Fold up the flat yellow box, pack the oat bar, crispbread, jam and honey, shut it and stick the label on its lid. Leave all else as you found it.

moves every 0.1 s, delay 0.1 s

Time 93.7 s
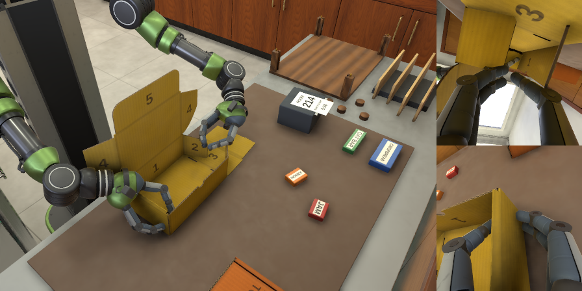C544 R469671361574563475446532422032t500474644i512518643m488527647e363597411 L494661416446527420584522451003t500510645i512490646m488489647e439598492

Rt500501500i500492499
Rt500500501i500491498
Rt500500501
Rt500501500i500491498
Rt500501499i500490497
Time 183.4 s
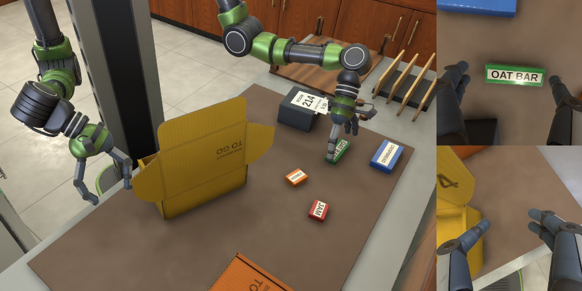C544 R441651366531580449413503451059t500461645i512537647m488537647e385634465 L590672428516598487437500422126t500573645i512430647m488430647e519622496

Lt500499500
L497499500
hold
hold
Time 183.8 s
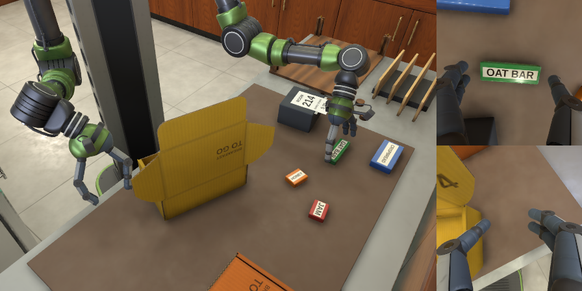C544 R441651366531580449413503451059t500461645i512537647m488537647e385634465 L588672427516598487437500423125t500572645i512430647m488429647e518623496

hold
L499499500
hold
hold
L500500500
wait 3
L499508500t500499500i500501500m500501500
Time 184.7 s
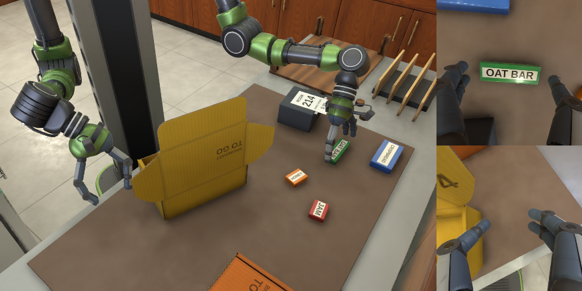C544 R441651366531580449413503451059t500461645i512537647m488537647e385634465 L588672427516598487437500423125t500572645i512430647m488429647e519622495

L499515499500499500500t500495502i500503501m500503501
L499515499t500497500i500503500m500503500
Lt500496500i500505500m500504500
L499502500t500497499m500504499
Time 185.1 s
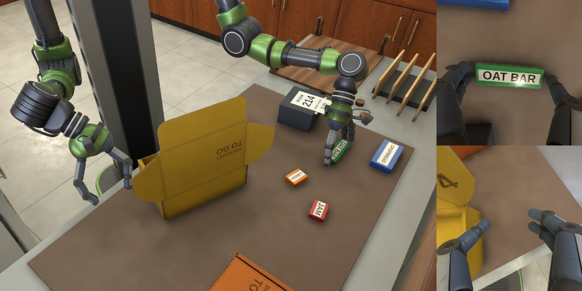C544 R441651366531580449413503451059t500461645i512537647m488537647e385634465 L588676427516598487437500422118t500568646i512433647m488433647e519622495

Lt500496500i500504500m500504500
Lt500496500i500504500m500504500
Lt500496500i500504500m500505500
Lt500496500i500504500m500505500
Lt500496500i500504500m500505500
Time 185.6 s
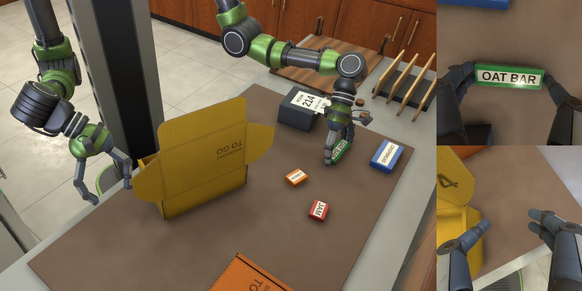C544 R441651366531580449413503451059t500461645i512537647m488537647e385634465 L588676426516598487437500422104t500561646i512440647m488439646e518622495

Lt500496500i500504500m500505500
Lt500501500i500499500m500506500
Li500499500m500506500
Lt500497500i500502500m500502500
Lt500491501i500506501m500503501
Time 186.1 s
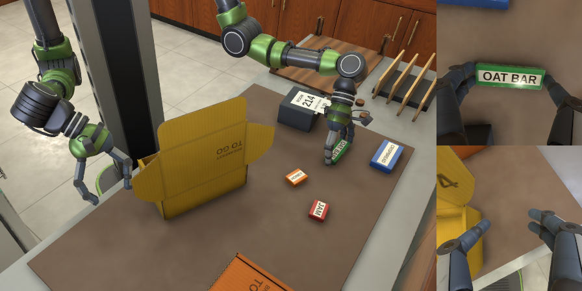C544 R441651366531580449413503451059t500461645i512537647m488537647e385634465 L588676426516598487437500422103t500562646i512440647m488442646e518622495

Lt500487501i500508501m500505501
Lt500490501m500507501
Lt500491501i500508501m500509501
Li500509501
Lm500510501
Lt500492500
